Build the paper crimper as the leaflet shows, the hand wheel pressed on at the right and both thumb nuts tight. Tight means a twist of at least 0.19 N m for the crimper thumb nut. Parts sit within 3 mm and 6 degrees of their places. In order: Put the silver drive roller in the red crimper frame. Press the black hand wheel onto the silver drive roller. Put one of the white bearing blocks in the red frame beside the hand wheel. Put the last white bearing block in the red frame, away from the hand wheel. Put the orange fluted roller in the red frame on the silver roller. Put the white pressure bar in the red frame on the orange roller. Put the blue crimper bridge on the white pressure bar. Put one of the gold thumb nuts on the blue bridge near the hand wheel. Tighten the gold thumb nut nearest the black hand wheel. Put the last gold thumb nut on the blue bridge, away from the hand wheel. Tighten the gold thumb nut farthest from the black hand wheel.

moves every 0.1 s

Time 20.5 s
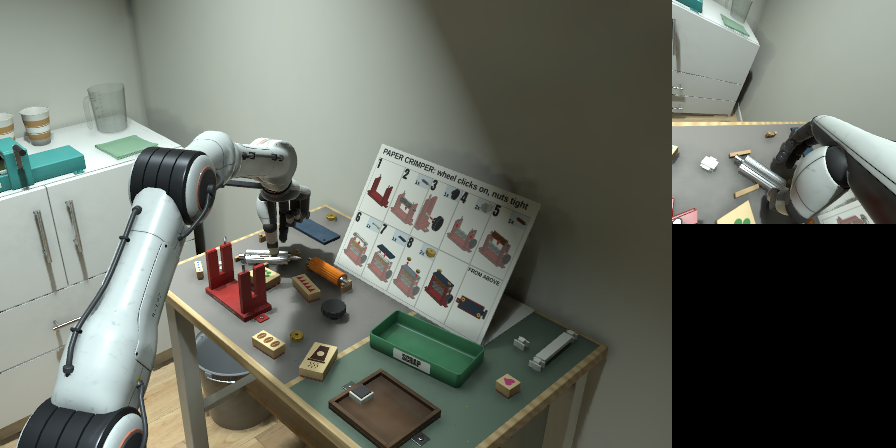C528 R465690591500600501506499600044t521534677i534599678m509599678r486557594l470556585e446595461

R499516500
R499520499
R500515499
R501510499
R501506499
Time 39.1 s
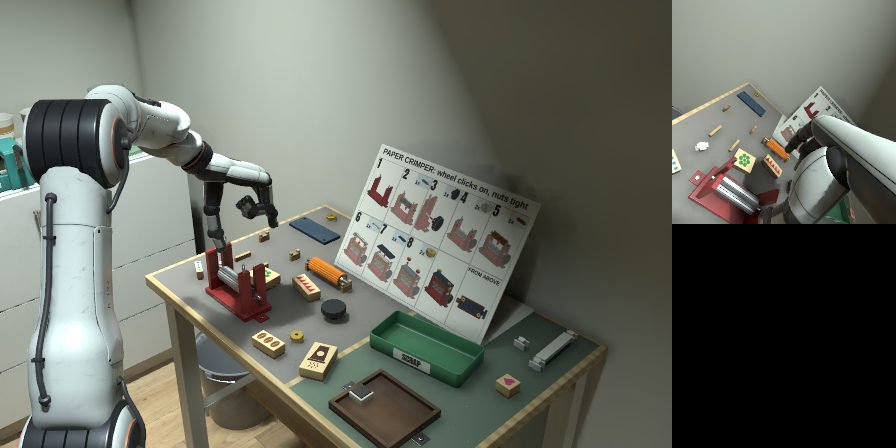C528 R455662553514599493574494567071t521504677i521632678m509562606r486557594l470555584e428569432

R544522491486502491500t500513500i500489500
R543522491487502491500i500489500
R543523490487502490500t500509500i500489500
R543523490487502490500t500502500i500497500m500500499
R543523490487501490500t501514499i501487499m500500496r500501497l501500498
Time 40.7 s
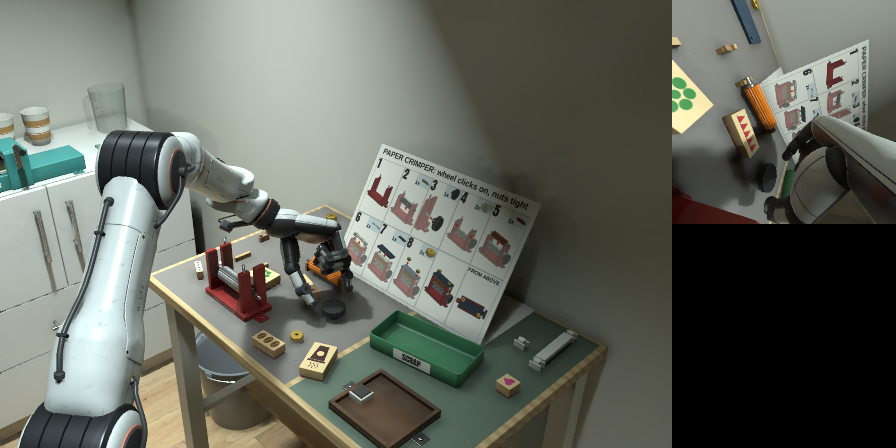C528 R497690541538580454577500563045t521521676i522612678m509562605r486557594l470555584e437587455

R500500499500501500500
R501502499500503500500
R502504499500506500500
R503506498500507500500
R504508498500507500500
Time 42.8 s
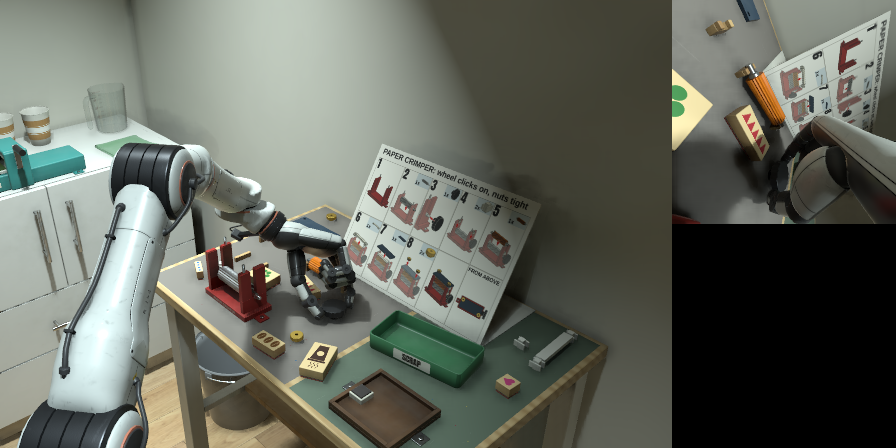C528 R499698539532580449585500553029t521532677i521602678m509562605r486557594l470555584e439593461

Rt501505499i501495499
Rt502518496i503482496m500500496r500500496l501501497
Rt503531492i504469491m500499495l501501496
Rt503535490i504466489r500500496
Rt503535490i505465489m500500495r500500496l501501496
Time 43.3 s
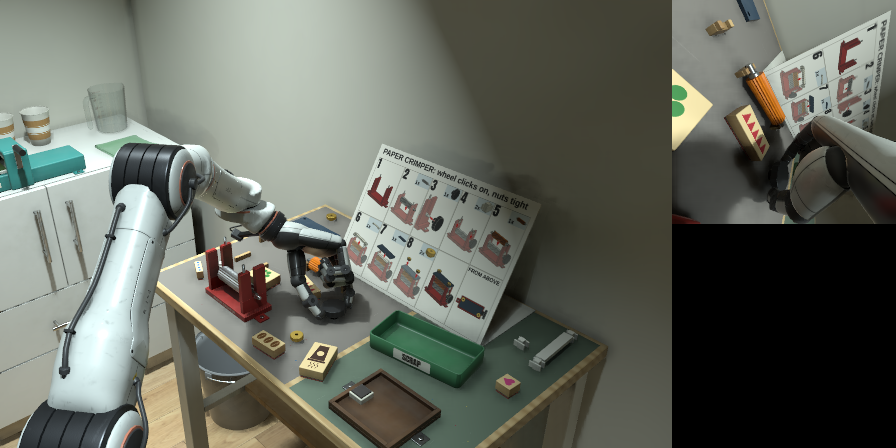C528 R499698539532580449585500553025t521533676i521599678m509561600r486557589l470556580e439593461

Ri505466489m500500495r500500496
Rr500501496l501501497
Rm500500496r500501496l500501497
R500497499t503535489m500500496r500501496l500501497
R500487499
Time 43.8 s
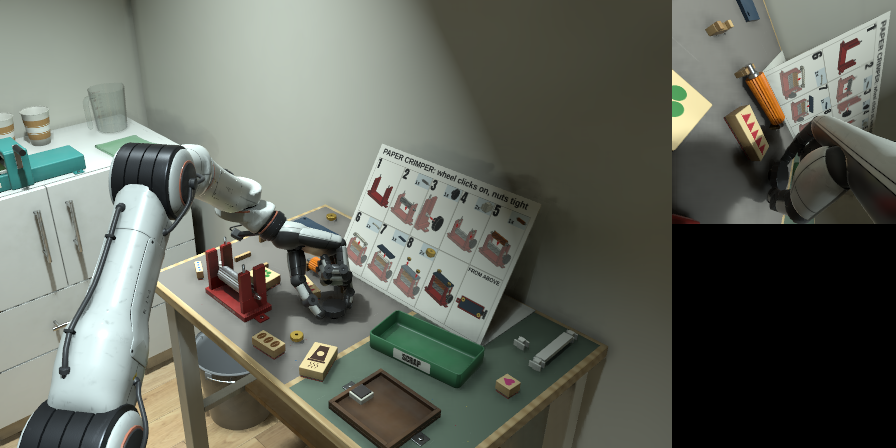C528 R499698539532580449585500553025t521534676i522599678m509561594r486558584l470558575e439593461

R500476499m500501497r499501497l500501497
R499472497503500502500
R497474495506500505500t503535490i505465489m500502498r499502498
R495483493509501509500
R493492492512501512500
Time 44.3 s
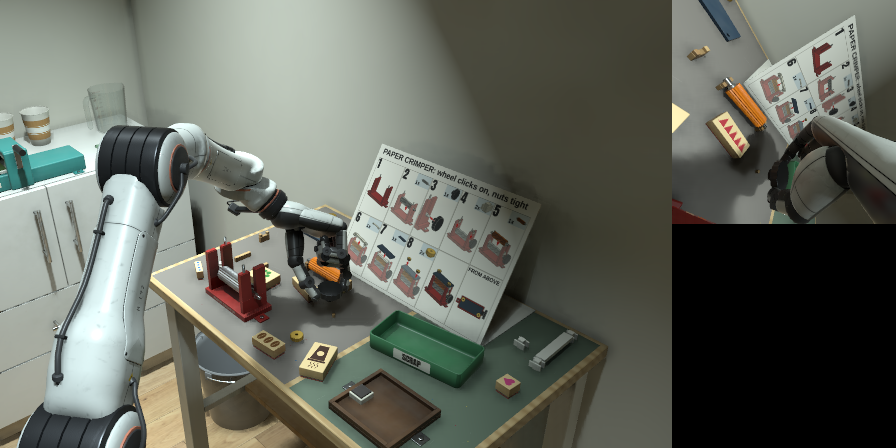C528 R496687538524587458585502553026t521534676i522600678m509563590r485560580l469559573e439584453

R492497490513501513500m500501499r500502499
R492496490514501514500
R492497490514501514500
R492497490514501513500
R492498490514502513500
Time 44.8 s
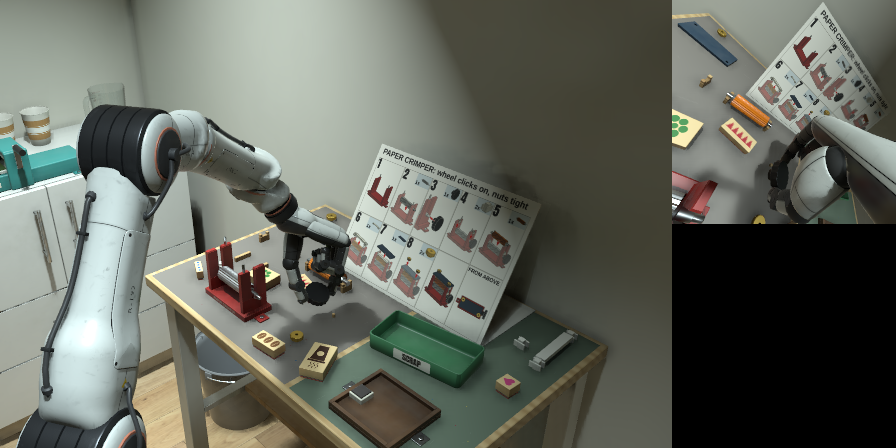C528 R490686535501598481584509554027t521534676i522600678m509564589r486561580l469559572e441573437

R493498490514502514500
R493498490514501514500
R492498490514501514500
R492499490514501514500
R493500491513501513500
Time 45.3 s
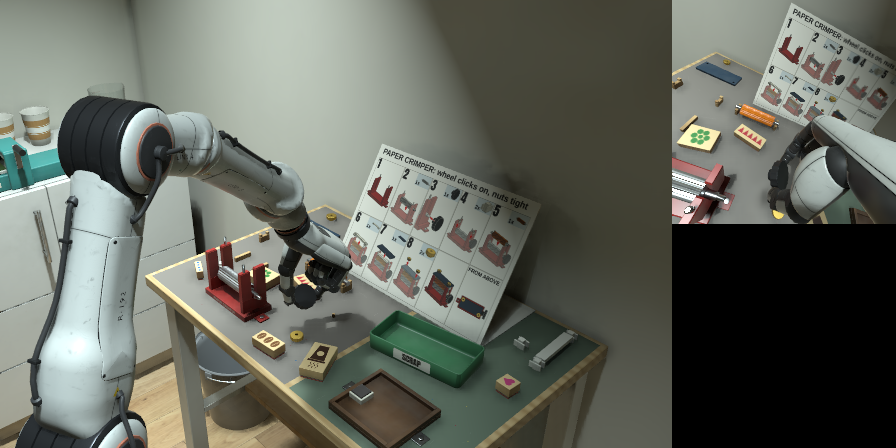C528 R485686531476597506582517555027t521534676i522600678m509564589r486561580l469559572e442566424

R495499492511501511500
R495499494509501509500
R496500494507500507500
R496500494507500507500
R496500495507501507500
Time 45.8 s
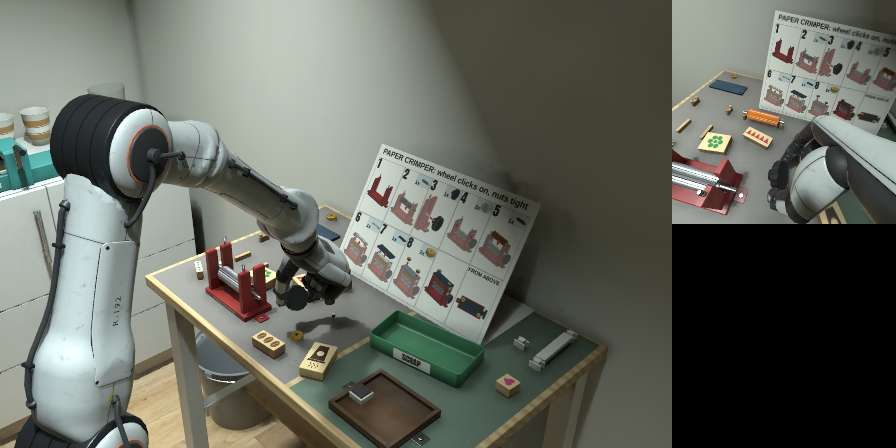C528 R481686529462590520579520558027t521534676i522600678m509564589r486561580l469559572e443564418

R496500495507501507500
R496500494507500507500
R496500495507500507500
R495500495507501507500
R495500495507501507500
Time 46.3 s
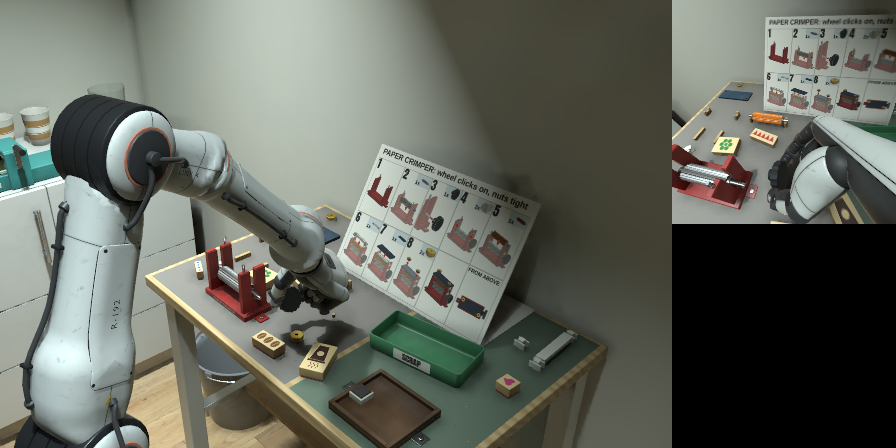C528 R478686528452582531577523559027t521534676i522600678m509564589r486561580l469559572e444563416

R496500495507500507500
R496500495507500507500
R494501493510501509500
R491502493512501511500
R489505497512501511500
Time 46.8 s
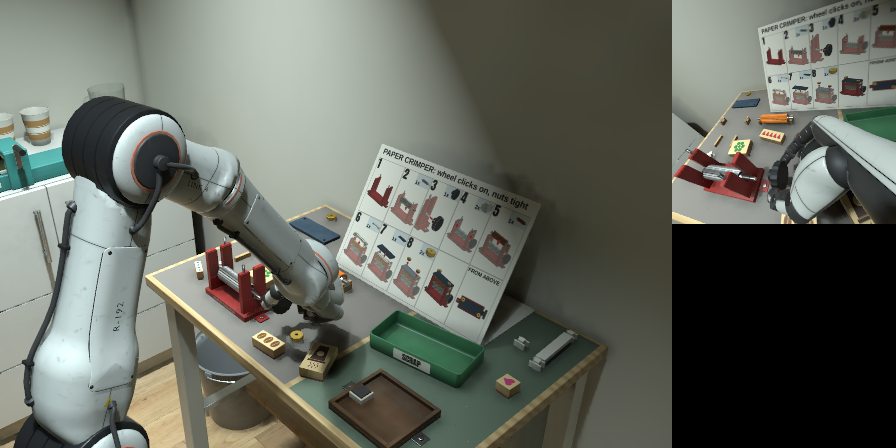C528 R474687526440567544574525563027t521534676i522600678m509564589r486561580l469559572e447564415

R488508502510501509500
R488511506506501506500
R490511508
R492508506
R496504503
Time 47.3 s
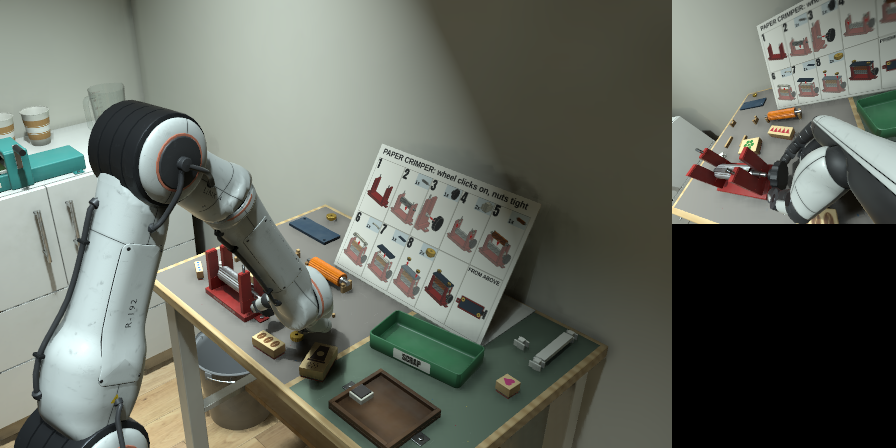C528 R469691529436559549572525564027t521534676i522600678m509564589r486561580l469559572e451567422

R498501501
hold
hold
hold
R497499502
R494499505
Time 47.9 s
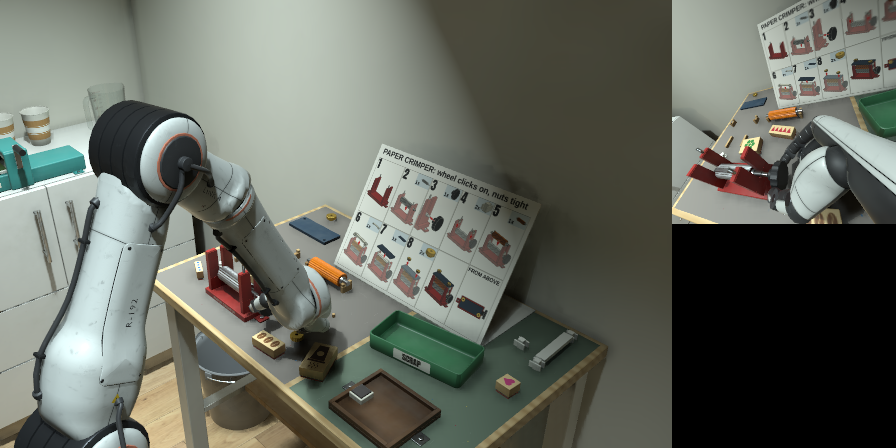C528 R467692530436559549572526564027t521534676i522600678m509564589r486561580l469559572e451567422

R494500505
R496499504
hold
R499499500
hold
hold
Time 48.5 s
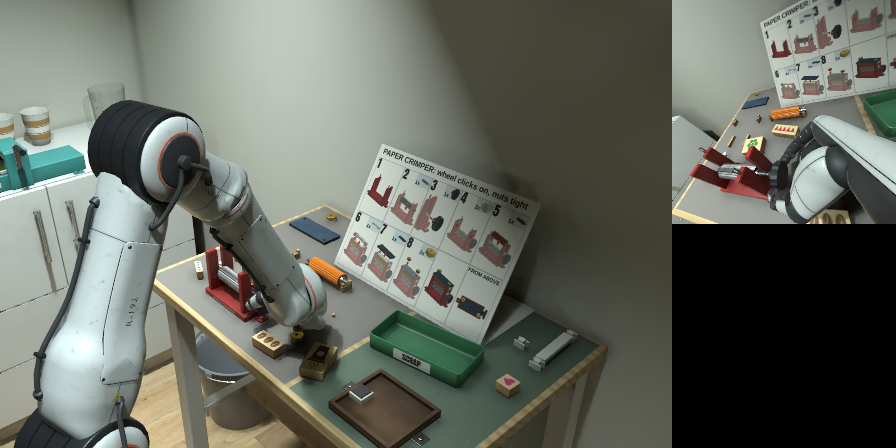C528 R466692532436559549573526564027t521534676i522600678m509564589r486561580l469559572e450568424

R499499501
R497499502
R496499503
R496499503
R496499503
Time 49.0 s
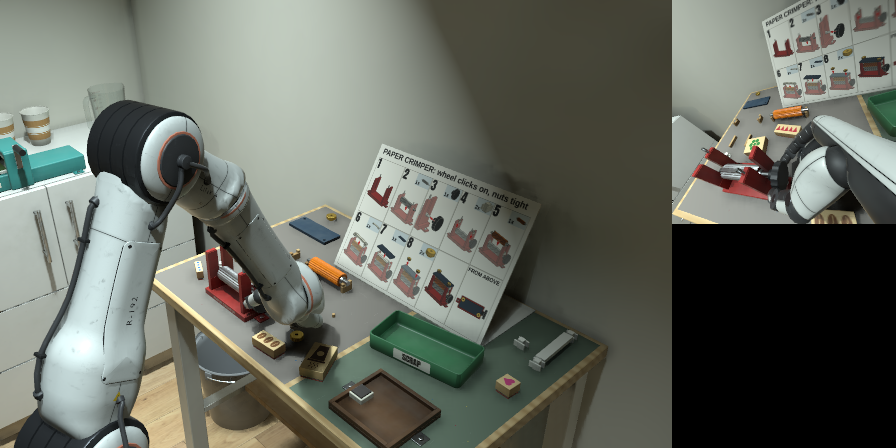C528 R465692534436559549573526564027t521534676i522600678m509564589r486561580l469559572e450568424

R496499503t505535489i504466489
R496499503
R497499502500499500500
R499500500
R501500498
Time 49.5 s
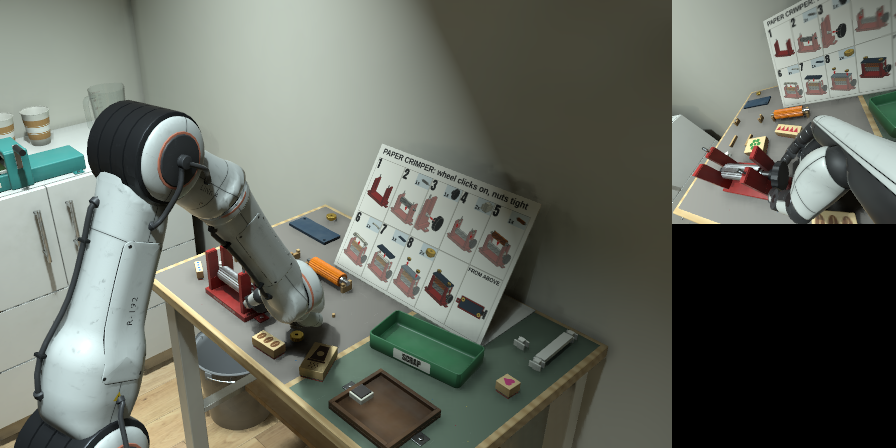C528 R464692534436559549572525564026t520534676i521600677m509564589r486561580l469559572e450568424

R502500496
R502500496
R502499497
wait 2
Rt501518496i502482496
Rt500501500i500499500
Rt500499500i500501500
Rt500499500i500501500
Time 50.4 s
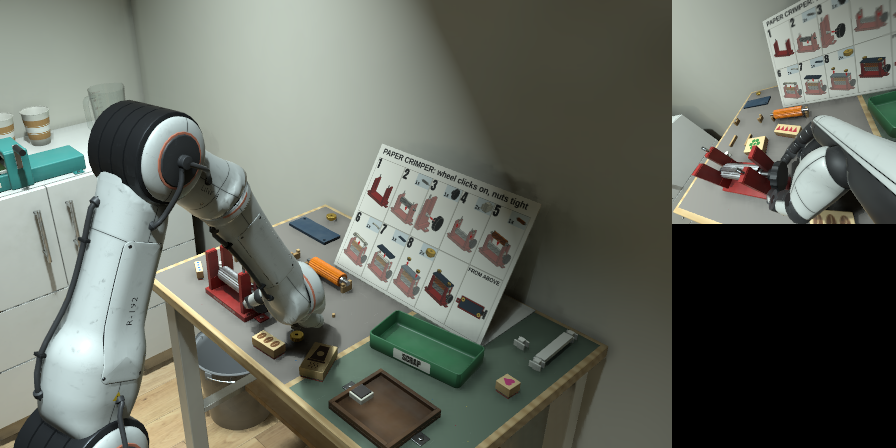C528 R465692533435559549572526565030t522532677i521601678m509564589r486561580l469559572e450568424

Rt500499500i500502500
Rt500498500i500502500
Rt500491500i500509500m500498506r500497504l500498504
Rt499490500i500507500m500497510r500498504
Rt499494500m500497511r500497509l501498508
